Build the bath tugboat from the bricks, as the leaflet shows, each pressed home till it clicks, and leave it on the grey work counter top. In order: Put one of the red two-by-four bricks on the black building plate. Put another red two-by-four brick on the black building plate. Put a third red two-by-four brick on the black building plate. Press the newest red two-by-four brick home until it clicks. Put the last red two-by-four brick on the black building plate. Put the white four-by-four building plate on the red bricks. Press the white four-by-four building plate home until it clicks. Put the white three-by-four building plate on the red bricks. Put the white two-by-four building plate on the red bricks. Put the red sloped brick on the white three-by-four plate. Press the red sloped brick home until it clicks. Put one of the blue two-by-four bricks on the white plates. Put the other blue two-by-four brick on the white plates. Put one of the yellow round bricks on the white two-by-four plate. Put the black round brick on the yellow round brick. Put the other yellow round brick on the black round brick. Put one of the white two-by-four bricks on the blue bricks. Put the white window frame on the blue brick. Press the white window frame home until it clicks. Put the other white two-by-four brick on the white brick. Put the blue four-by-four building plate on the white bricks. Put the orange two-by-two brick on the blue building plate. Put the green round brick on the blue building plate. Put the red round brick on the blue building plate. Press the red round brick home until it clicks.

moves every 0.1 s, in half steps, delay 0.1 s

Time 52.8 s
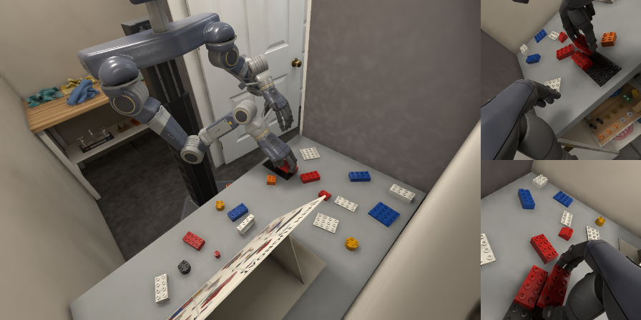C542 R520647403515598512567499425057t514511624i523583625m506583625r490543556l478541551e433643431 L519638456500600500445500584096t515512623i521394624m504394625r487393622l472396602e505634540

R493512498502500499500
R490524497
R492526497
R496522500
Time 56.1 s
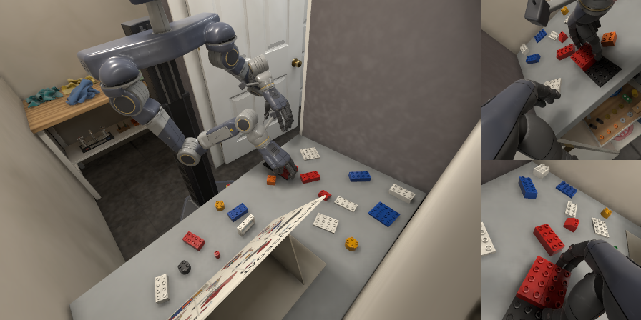C542 R520656403515598512566500424061t515507624i524583625m506583625r490543556l478541551e429646431 L519638456500600500445500584096t515512623i521394624m504394625r487393622l472396602e505634540

Rt500497499i500504500m500504500
Rt500493500i500508500m500508500r500498503l500500503
R497498499t500496500i500505500m500505500r500499503l500499503
Rt500499500i500502500m500502500r500498507l501498506
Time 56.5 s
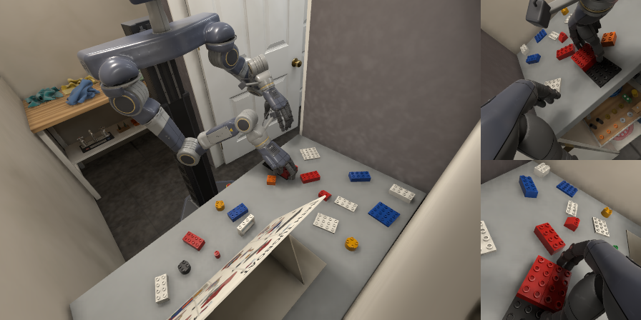C542 R520656403514598512566500424073t515502624i524590625m506590625r490542558l478541552e428646431 L519638456500600500445500584096t515512623i521394624m504394625r487393622l472396602e505634540

Rt500502500r500500504l500499503
R497496499r500500504
R498484501t500501501r500500502l500500502
R498474501r500500502
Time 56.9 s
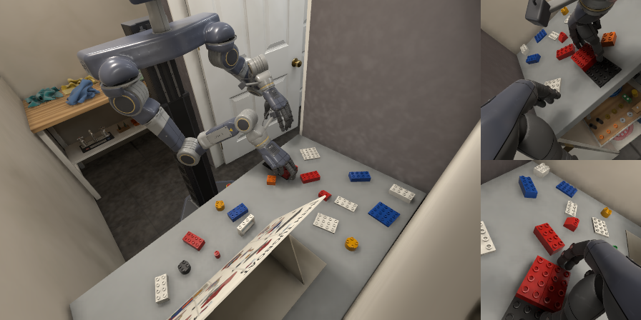C542 R519656403514598513566500424072t515503624i524590625m506590625r490542563l478540556e429645431 L519638456500600500445500584096t515512623i521394624m504394625r487393622l472396602e505634540

R496480501
Rr500499501l501500502
R497498499r500499501
hold
hold
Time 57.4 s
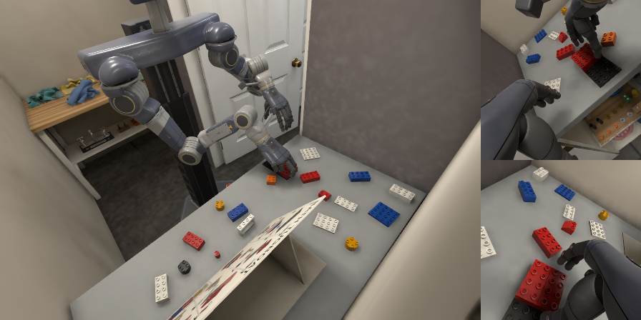C542 R519652403514598512566500424072t515503625i524590625m506590625r490541565l479540559e430645431 L519638456500600500445500584096t515512623i521394624m504394625r487393622l472396602e505634540

Rr500500501
Re503498512
Re506496526
Re507494534
Re508492538
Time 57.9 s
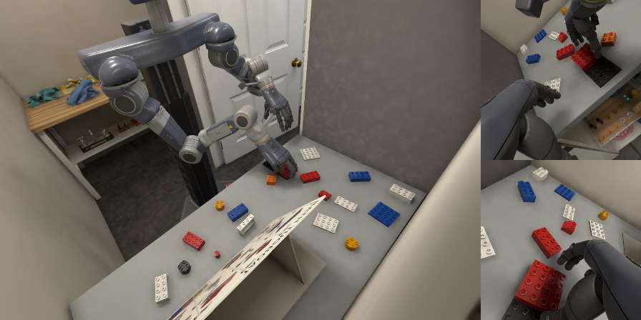C542 R519652403514598513566500424072t515503625i524590625m506590625r490540566l479540560e431644434 L519638456500600500445500584096t515512623i521394624m504394625r487393622l472396602e505634540

Re509490539
Re509488539
Re509486539
Re510484541
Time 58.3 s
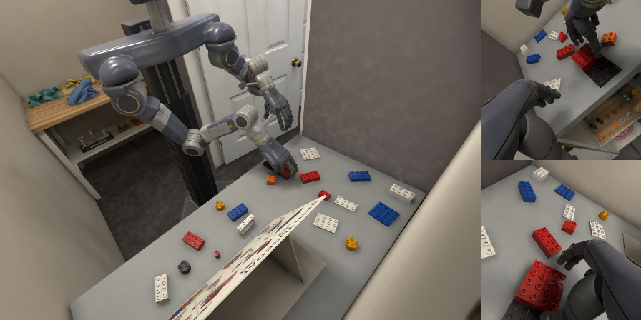C542 R520652403514598513566500424072t515503625i524590625m506590625r490540566l479540560e433641445 L519638456500600500445500584096t515512623i521394624m504394625r487393622l472396602e505634540

R496500501e508486531
Re503492514
hold
hold
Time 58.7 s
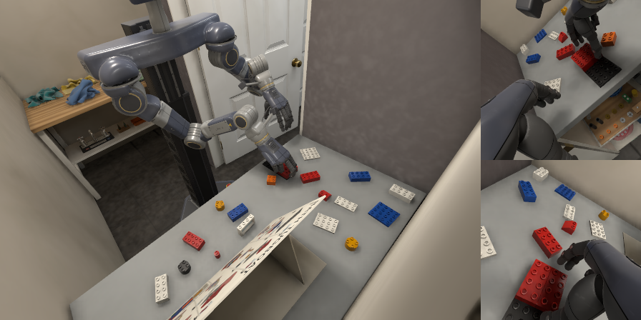C542 R519652403514598512566500424072t515503625i524590625m506590625r490540566l479540560e434640449 L519638456500600500445500584096t515512623i521394624m504394625r487393622l472396602e505634540

hold
Lm500501500
Li498500500m500515500r500508501l500501501
Li496500500m500547485r500538496l502520507
Li495500500m501555465r502563471l505552498
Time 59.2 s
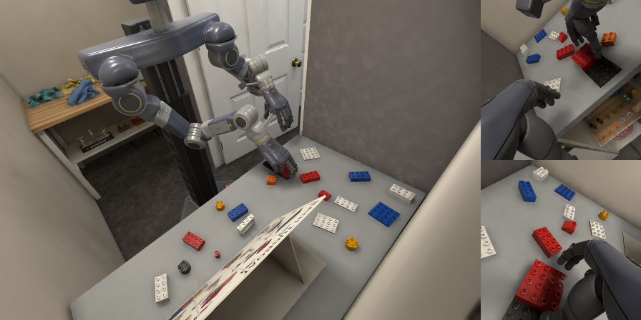C542 R519652403514598512565500424072t515503625i524590625m506590625r490540566l479540560e434640449 L519638456500600500445500584092t515512623i519394624m504415623r487408623l472401605e505634540

Lm502541453r502553450l507562471
Li498500500m502517465r502525452l505540452
Lr501504474l502513463
Ll500499483
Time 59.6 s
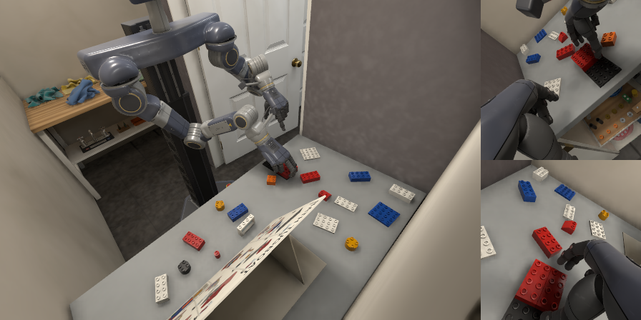C542 R519652403514598512565500424072t515503625i524590625m506590625r490540566l479540560e434640449 L519638456500600500445500584072t515512623i516395624m506456577r490460571l479462569e505634540

Lr500500498
R495482498 Lt500492501i500508501m500500499r500500498l500499497
R493452492498500501500 Lt500488501i500511501
R484430481497500503500 L501494487504504494500t500487501i500512501
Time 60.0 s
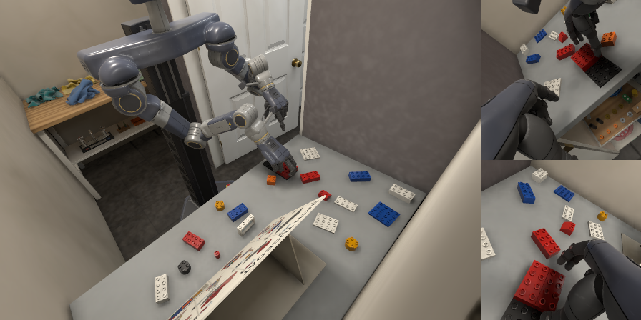C542 R519648402514598512565500424072t515503625i524590625m506590625r490540566l479540560e436638449 L519638456500600500445500584061t515505624i515402625m506457574r490460566l478461560e505634540

R469422465496500506500 L511486463509510486500t500487500i500513500
R459428450494500507500 L520488436512516480500t500487500i500514500
R453436441494500507500 L525496415513518478500t500487500i500512500
R449444436494500507500e536474477 L528504407511516479500t500495500i500505500
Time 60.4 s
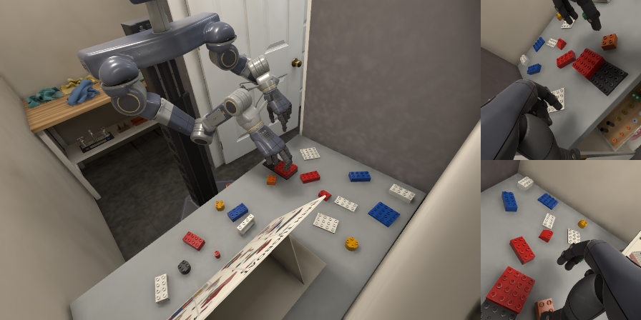C542 R511632392509599508565500424072t515503625i524590625m506590625r490540566l479540560e445632446 L524636444513599508454499589036t515489624i515419625m506457574r490460566l478461559e524627525

R446452433494498507500e535474473 L530510407509514479500t501483498i501516498m500500498r500499498l501500498
R441460433494498507500 L531514408507514480500t500498500i500503500m500500501r500500501l501500500
R441466431494500507500 L531518408505514481500m500500501r500500501e533472431
R446476433494500507500 L531522408505514481500t499504501m500500501e526474434
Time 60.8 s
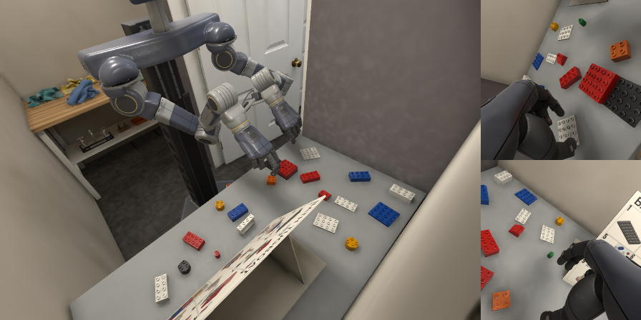C542 R500624379505600504566500425072t515503625i524590625m506590625r490540566l479540560e450629441 L530638425527596512463499593024t516481624i516427625m506457574r490460566l479461559e532622512

R454490443493500509500 L529524411505514481500e517476435
R468500463494500507500 L529528411505514479500e510480438
R486500486 L530534413506516476500e504484440
R495500498 L525538426505516474500e499492449
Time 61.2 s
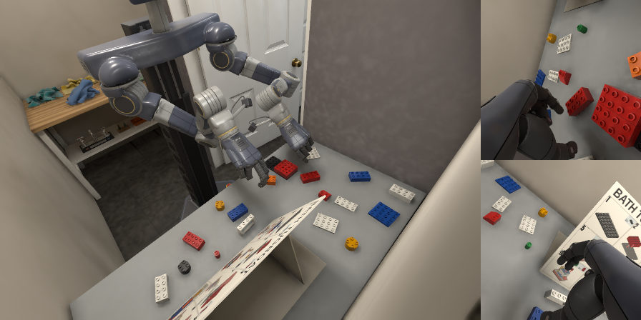C542 R491622368500600500566500425072t515503625i524590625m506590625r490540566l479540560e452627433 L539645402545588513474499597028t515483625i515424625m506457574r490460566l479461559e537615493

L519542445504516477500e495500465
L512534465502512482500e495502483
L504518488
L498504501499502498500
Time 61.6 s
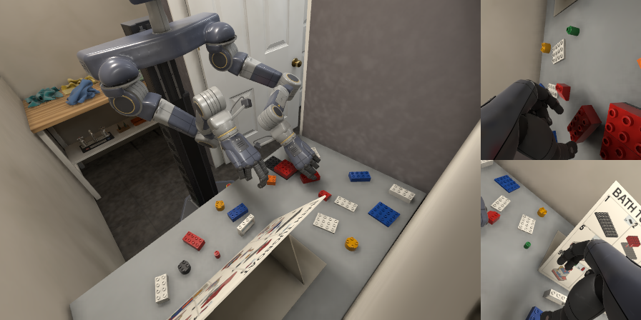C542 R491622368500600500566500425072t515503625i524590625m506590625r490540566l479540560e452627433 L542651394556582511482500598028t515483625i515424625m506457574r490460566l479461559e536614487

hold
hold
L497516503
L498530505
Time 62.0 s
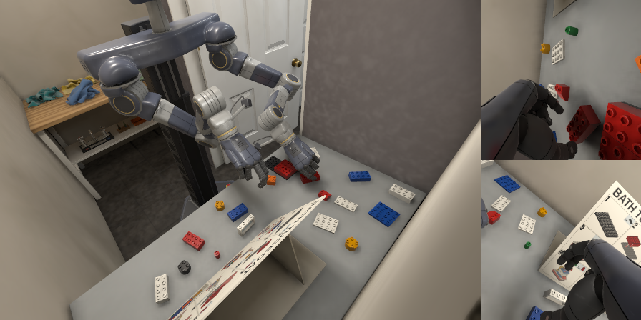C542 R491622368500600500566500425072t515503625i524590625m506590625r490540566l479540560e452627433 L542653394557582510482500598028t515483625i515424625m506457574r490460566l479461559e536615488

L500528504
L499520503
L496510501
hold
